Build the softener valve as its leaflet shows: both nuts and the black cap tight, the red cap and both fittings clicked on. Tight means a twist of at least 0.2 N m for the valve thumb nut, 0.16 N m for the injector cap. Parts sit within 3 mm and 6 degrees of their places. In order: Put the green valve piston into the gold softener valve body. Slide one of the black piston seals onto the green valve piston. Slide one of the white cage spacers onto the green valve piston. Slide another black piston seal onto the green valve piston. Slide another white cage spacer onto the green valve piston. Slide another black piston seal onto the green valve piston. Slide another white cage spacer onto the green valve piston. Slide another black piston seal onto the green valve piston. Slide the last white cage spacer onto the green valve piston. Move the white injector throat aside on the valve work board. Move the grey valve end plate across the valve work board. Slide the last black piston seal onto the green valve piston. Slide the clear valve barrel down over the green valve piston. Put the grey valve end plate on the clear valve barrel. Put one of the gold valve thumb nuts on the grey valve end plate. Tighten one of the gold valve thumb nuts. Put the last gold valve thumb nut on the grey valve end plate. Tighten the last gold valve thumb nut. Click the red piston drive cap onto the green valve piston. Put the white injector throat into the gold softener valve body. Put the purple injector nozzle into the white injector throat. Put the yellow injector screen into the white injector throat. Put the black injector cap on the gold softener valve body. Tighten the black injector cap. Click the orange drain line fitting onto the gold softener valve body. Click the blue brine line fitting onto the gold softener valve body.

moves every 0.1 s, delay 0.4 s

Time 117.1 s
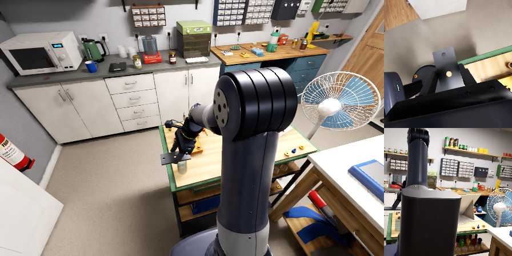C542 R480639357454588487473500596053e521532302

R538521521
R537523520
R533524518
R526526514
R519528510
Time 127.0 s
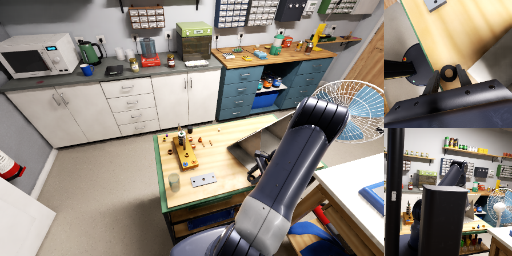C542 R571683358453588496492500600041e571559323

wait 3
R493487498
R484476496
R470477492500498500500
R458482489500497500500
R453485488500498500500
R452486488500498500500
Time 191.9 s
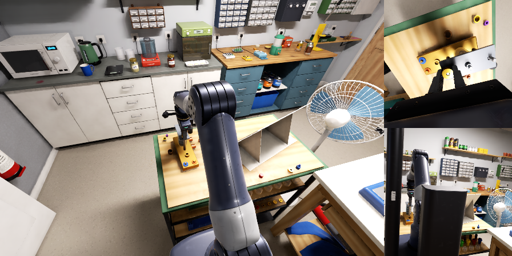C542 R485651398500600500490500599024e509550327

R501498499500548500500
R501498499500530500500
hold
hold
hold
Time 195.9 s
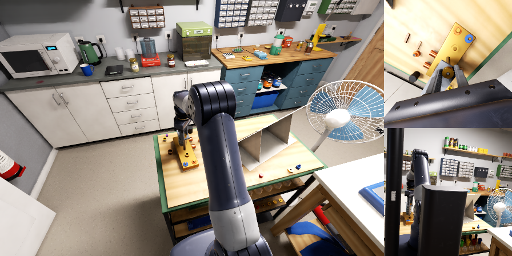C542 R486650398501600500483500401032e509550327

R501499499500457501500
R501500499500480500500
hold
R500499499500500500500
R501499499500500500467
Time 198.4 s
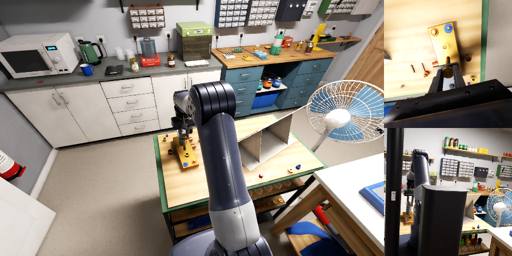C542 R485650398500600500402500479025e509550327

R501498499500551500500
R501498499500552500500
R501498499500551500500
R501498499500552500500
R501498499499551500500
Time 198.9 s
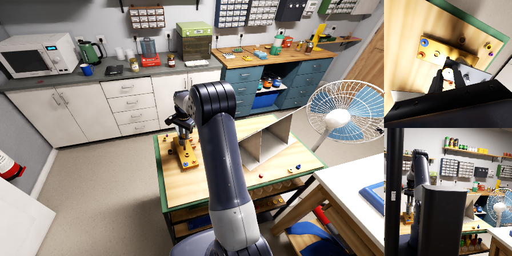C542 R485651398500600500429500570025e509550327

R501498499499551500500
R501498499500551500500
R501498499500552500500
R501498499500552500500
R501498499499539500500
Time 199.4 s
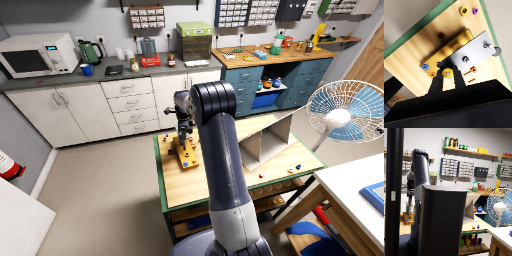C542 R485651398499600500518500598025e509550327

R501498499499519500500
R501498499500505500500
hold
hold
R501498499500500500515
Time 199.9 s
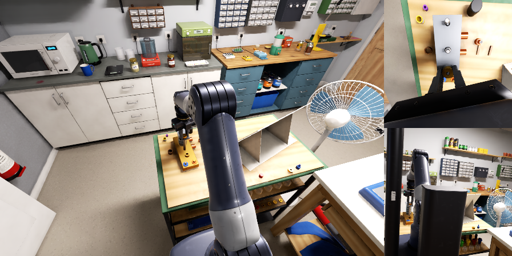C542 R485651398500600500586500551025e509550327

R501498499500500500508
hold
hold
R501500499500495500500
R501500499500488500500
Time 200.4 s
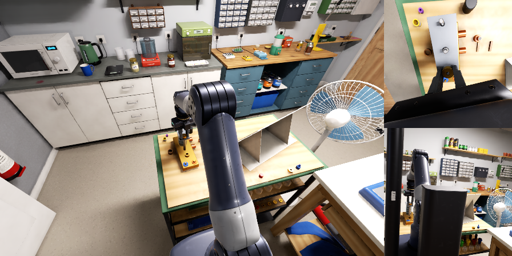C542 R485650398500600500587500550033e509550327

R500500499500475500500
R500500499500459500500
R501499499500449500500
R501499499500446501500
R501499499500446501500
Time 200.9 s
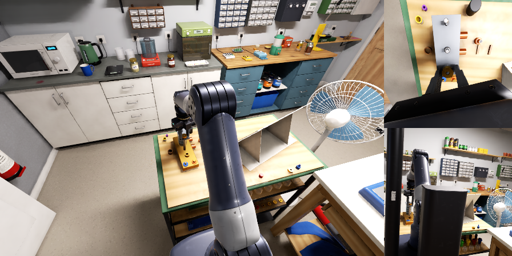C542 R485650398500600500574500567033e509550327

R501499499500445500500
R501499499500447500500
R500499499500446500500
R501499499500445500500
R501499499500445500500
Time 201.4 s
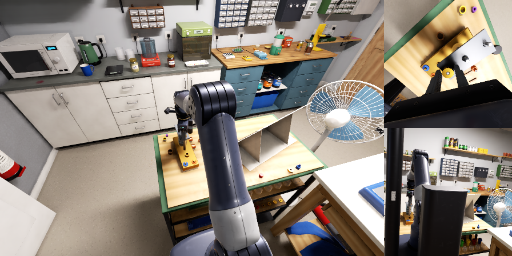C542 R485650398500600500483500599033e509550327

R501499499500447500500
R501499499500447501500
R501499499500445501500
R501500499500447500500
R500500499500445500500
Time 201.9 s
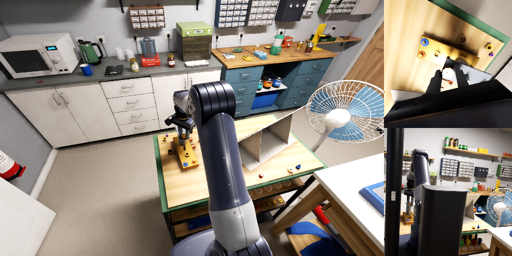C542 R485650398501600500407501537033e509550327

R500499499500446500500
R501499499500447500500
R501499499500446500500
R501499500500446500500
R501499500500446500500
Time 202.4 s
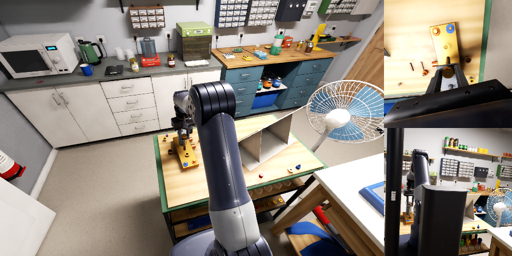C542 R485651398500600500421500438033e509550327

R501499499500447500500
R501499499500446500500
R501499499500445501500
R500499499500446501500
R501499499500458500500
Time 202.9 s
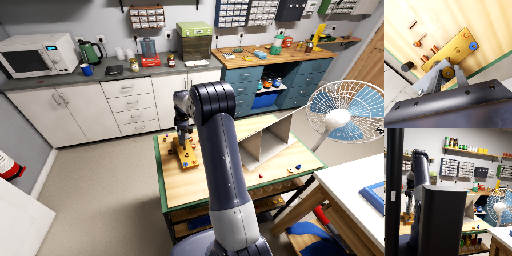C542 R486650398501600500513500401033e509550327

R500499499501480500500
hold
hold
R501500499500501500467
hold
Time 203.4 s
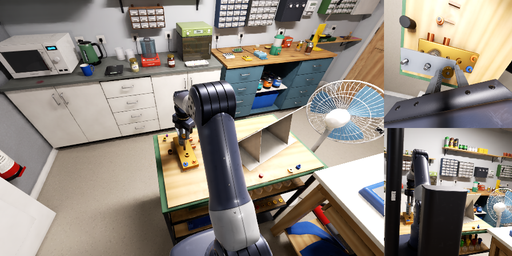C542 R485650398500600500580500440033e509550327

hold
hold
R501499499500512500500
R501499499500534500500
R501499499500549500500
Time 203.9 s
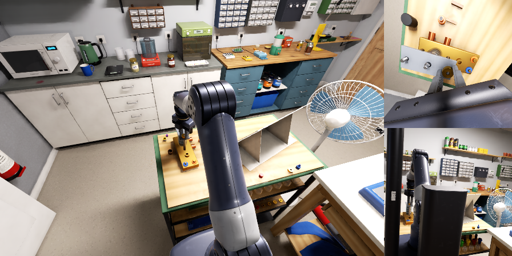C542 R485651398500600501580500440025e509550327

R501499499500552500500
R501499499500553500500
R501499499500553500500
R501499499500553500500
R501499499500553500500
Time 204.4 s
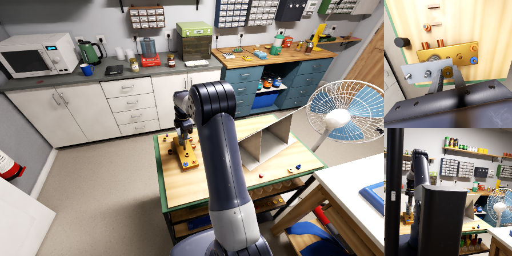C542 R485651398500600500528500404025e509550327

R501499499500554500500
R501499499500554500500
R501499499500554500500
R501499499500554500500
R501499499500553500500
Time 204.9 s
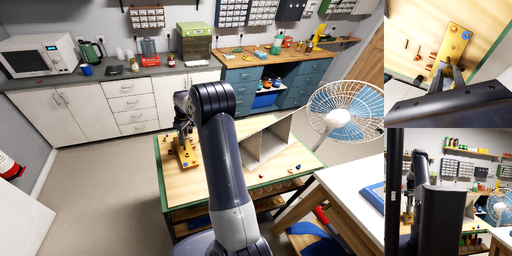C542 R485651398500600500433500426025e509550327

R501499499500554500500
R501499499500553500500
R501499499500554500500
R501498499500553500500
R501498499500553500500
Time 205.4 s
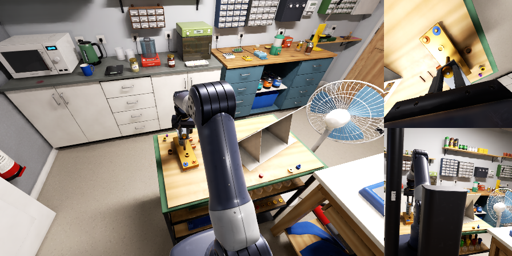C542 R485651398500600500402500519025e509550327

R501498499500553500500
R501498499500554500500
R501498499500553500500
R501498499499554500500
R501498499499541500500
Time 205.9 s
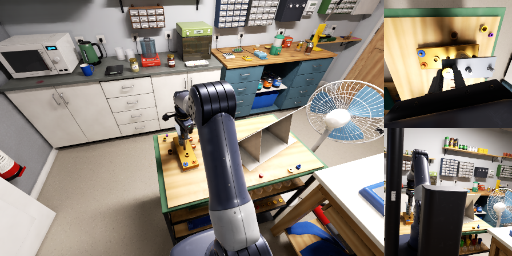C542 R485651398500600500465500594025e509550327

R500498499500520500500
hold
R501499499500502500500
hold
R501499499500502500514
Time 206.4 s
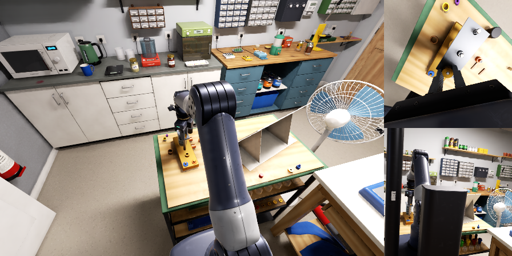C542 R485651398500600500539501592024e509550327

R501499499500502500508
hold
hold
R508497495
R521494489
R534491483500499500500
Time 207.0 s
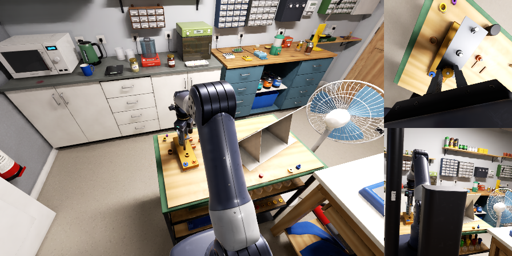C542 R485651398500600500541501591032e509550327

R542490479
R545491475500497500512
R544494474500494500500
R543497472500491500500
R543500470500489500500
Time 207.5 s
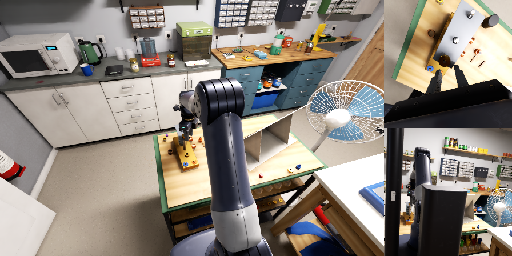C542 R496648393500600500541501591032e516544321

R542502469500487500500
R541504469500485499500
R540505468500484499500
R540505467500483500500
R540505468499483500500
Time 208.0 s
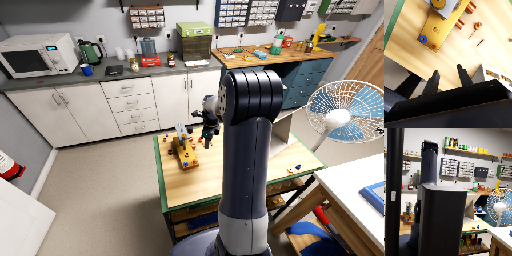C542 R521646378499600500526500596044e527536310

R541506469499483499500
R541507472500483499500
R543506477500483500500
R545506483500482500500
R546507489500482499500
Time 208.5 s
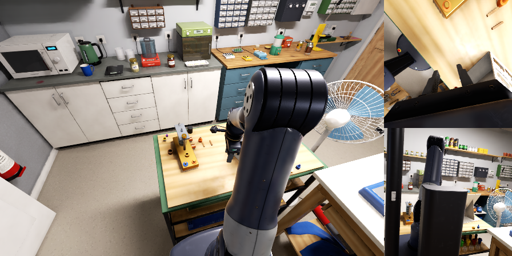C542 R543649362499600500495500600044e535532301

R546507496500483499500
R548506501500482499500
R549506506499482499500
R549507510499482500500
R549507513500482500500
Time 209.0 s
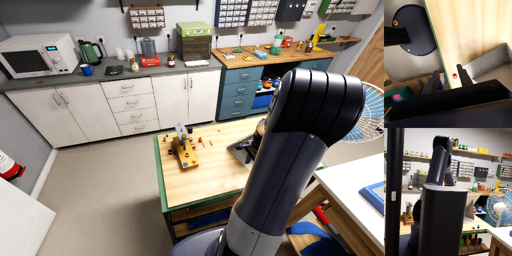C542 R568653353499600500463500593044e545533300

R548506515501483499500
R548506516500483499500
R549506518500483499500
R547508517500484500500
R544511516500485500500
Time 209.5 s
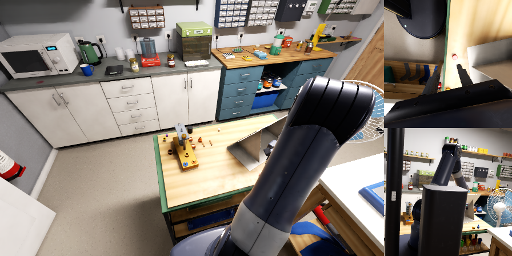C542 R594657358499600499434500575044e560541309

R537517513501487499500
R527526510501490499500
R517530506500494499500
R508530503500497499500
R503521501
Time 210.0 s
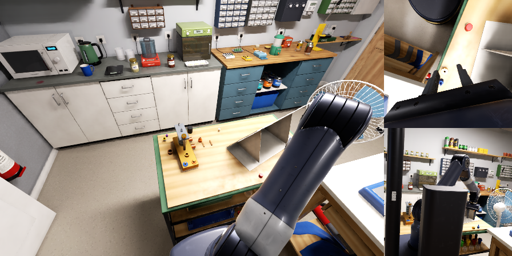C542 R620662367499600499414500551044e575556317

R500508500
hold
hold
hold
hold
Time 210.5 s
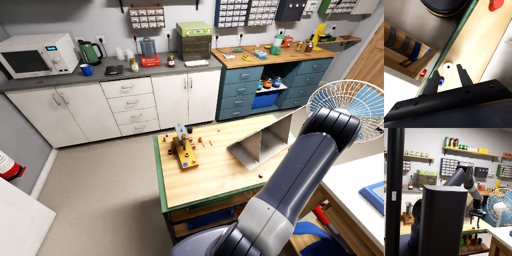C542 R627676370500600499410500544044e581565322

hold
R498500500
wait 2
R499500499
hold
R500501499
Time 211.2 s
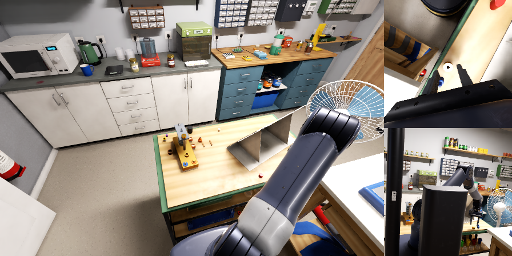C542 R626676370500600499410501544044e580565322

R500508499
R500515499
R500516500
R499513500
R499508499501499500500
hold
R499499499500500500500
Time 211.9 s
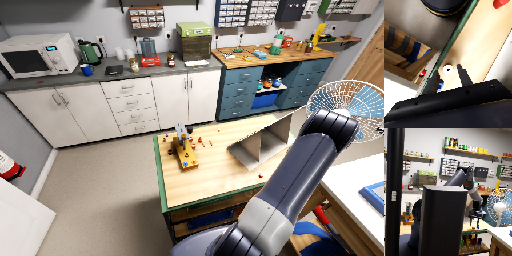C542 R626681370500600499410501544044e582568323

R499499500500501500460
R500499500500500500460
R500499499500500500462
hold
hold
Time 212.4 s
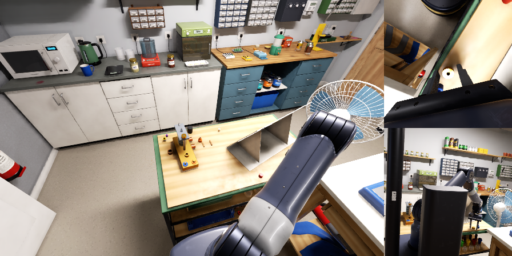C542 R626684370500600500410500544043e582569324

hold
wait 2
R499483500
R499465500
R496453499500499500500
R492451497500497500500
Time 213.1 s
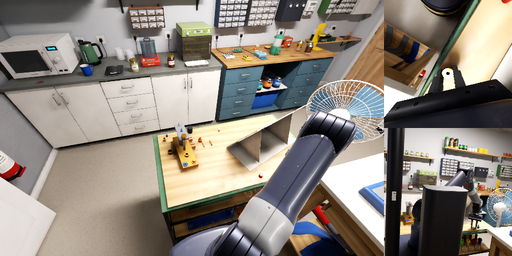C542 R626684370500600500410500544025e582569323

R480456495500493500500
R467464493500490500500
R456473490500486500500
R451483489499484501500
R448489488499483501500
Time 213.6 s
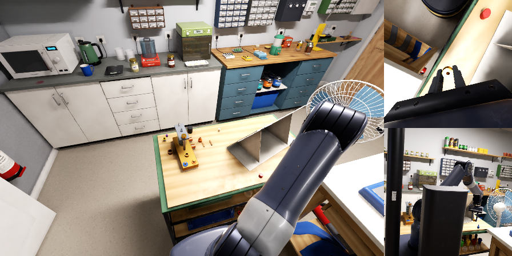C542 R622662369500600500408500539025e574555317

R449493488500484500500
R450494489500484500500
R450494489500483501500
R448494488500483501500
R448494488500483501500
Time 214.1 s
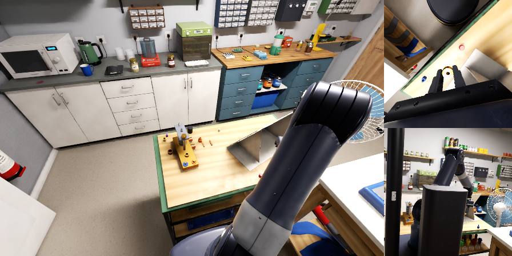C542 R596652363501600500401501510025e557540308

R449494489500483500500
R450494489500484500500
R449493490500483501500
R450494494500483501500
R450494501499482501500
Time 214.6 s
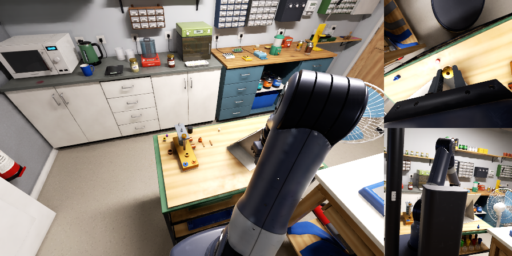C542 R568649356501600500402501478025e543532300

R452493508499482501500
R457493517500482501500
R459493523500482501500
R459494530500482501500
R461494534500482501500
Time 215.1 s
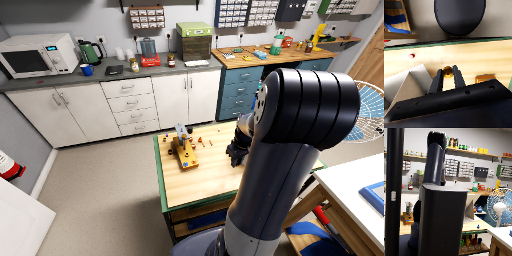C542 R541646354501600499415500447025e532529293

R465494537501482500500
R466493541501482500500
R467494542500483501500
R469494541500484501500
R469494542501483501500
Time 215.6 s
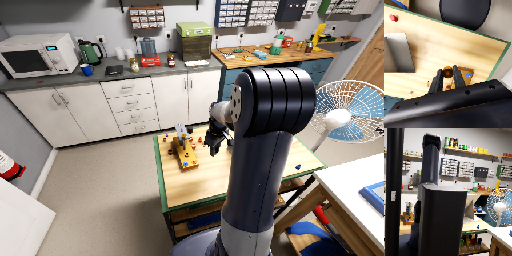C542 R518642370501600500438500421025e525532303

R469494542501483500500
R469494542501483500500
R469493541500483501500
R468493541500483501500
R469495541501484500500
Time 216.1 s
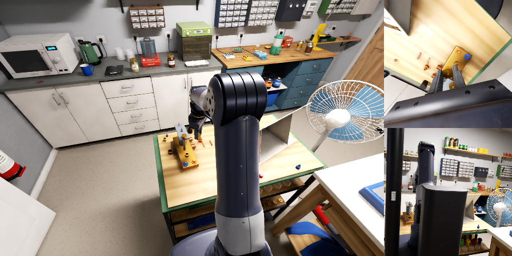C542 R500639393501600500467500406025e517542319

R471500539501485500500
R474507535501486501500
R484517522501491501500
R492522510501496500500
R498515503
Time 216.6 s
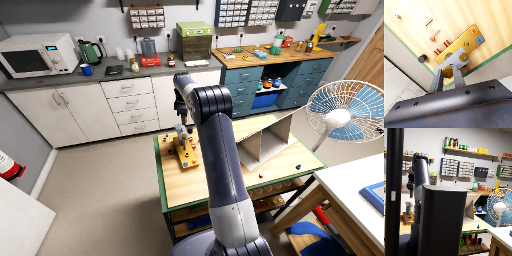C542 R482637415501600499498499400025e507561336

hold
hold
hold
hold
R501499499500499500500
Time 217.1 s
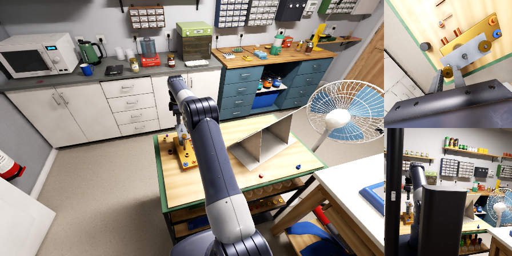C542 R477645421501600500507500400025e504570342

R502499499
R503499499
hold
hold
hold
R500506499
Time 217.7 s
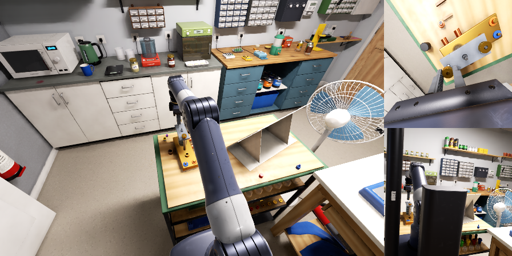C542 R477645421501600500508500400025e504570342

R499511498
R499508498
hold
R501499499
hold
R501500499
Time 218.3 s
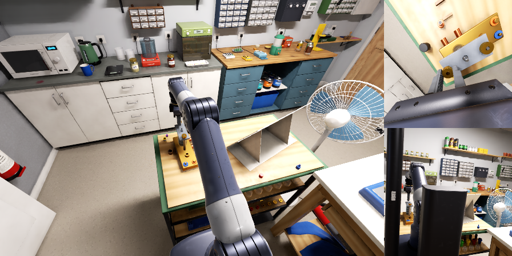C542 R477648421501600500508500400025e504571342

R501503499
R501505499
R501504499
hold
hold
R500501499500506500500
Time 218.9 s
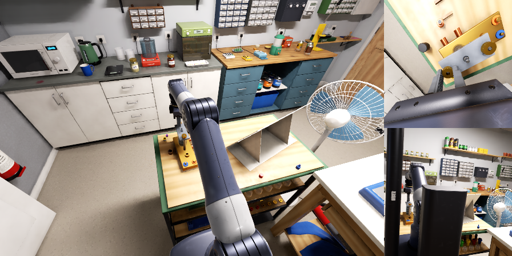C542 R477650421501600500508500400025e504571343

R501501499500514501500
R501501499500531501500
R501501499500547500500
R501501499500553500500
R501501499500555500500
R501501499500554500500
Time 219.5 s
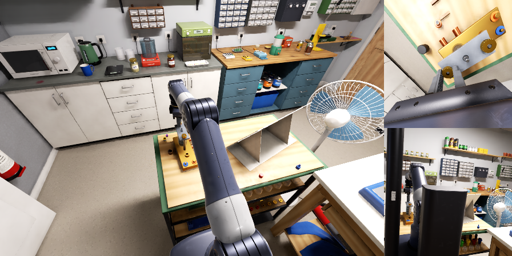C542 R477650421500600500491500400025e504571343

R501501499500556500500
R501501499500556500500
R500501499500554500500
R500501499500556500500
R500501499500556500500
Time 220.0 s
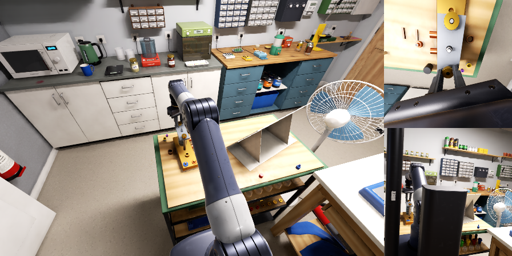C542 R477650421500600500411500454025e504571343

R500501499500554500500
R500501499500555500500
R500501499500555500500
R500501499500554500500
R500501499500554500500
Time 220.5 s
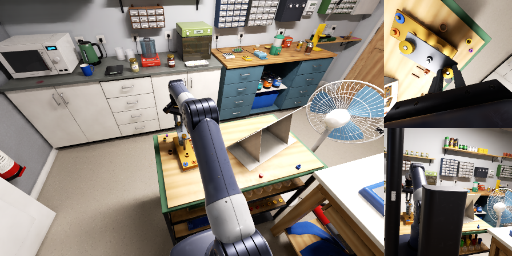C542 R477650421500600500415500553025e504571343

R500501499500555500500
R500501499500555500500
R500500499500554500500
R500500499500555500500
R500500499500551500500
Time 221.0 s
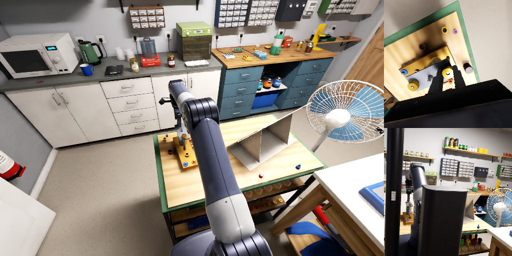C542 R477650421500600500503500600025e504571343

R500500499500532500500
R500500499500512500500
hold
hold
R500500499500499500514
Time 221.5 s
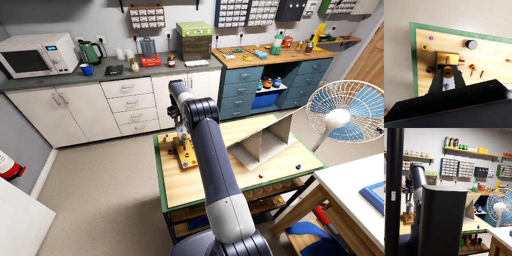C542 R477650421500600500584500555025e504571343

R500500499500499500508
hold
R501499499
R501499499500499500500
R501499499500492500500
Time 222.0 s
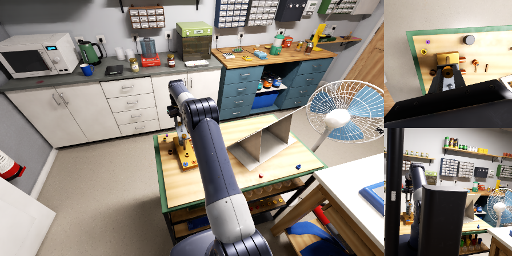C542 R477650421500600500586500551031e504571343

R501500499500482500500
R501500499500467500500
R501499500500453500500
R501499500500447501500
R501499499500446501500
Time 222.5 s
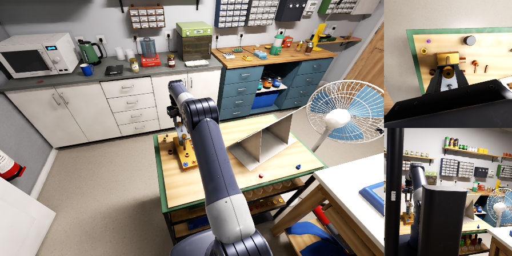C542 R477650421500600500581500558033e504571343

R501499499500447500500
R500499499500447500500
R500500499500446500500
R501499499500445500500
R501499499500445500500
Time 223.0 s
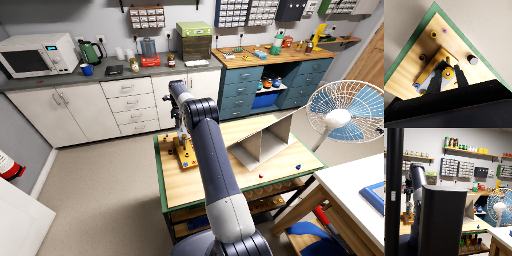C542 R477650421500600500504500600033e504571343

R501499499500447500500
R501499499500446500500
R501499499500445500500
R501499499500447500500
R501499499500446500500
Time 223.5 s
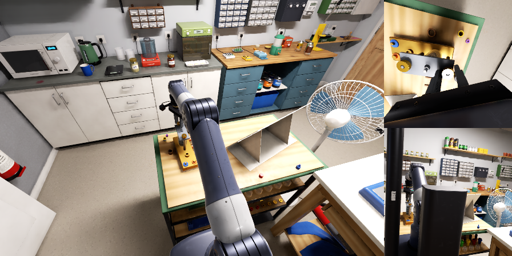C542 R477650421500600500416500555033e504571343

R501499499500446500500
R501499499500446500500
R500499499500446500500
R500499499500447500500
R501499499500447500500
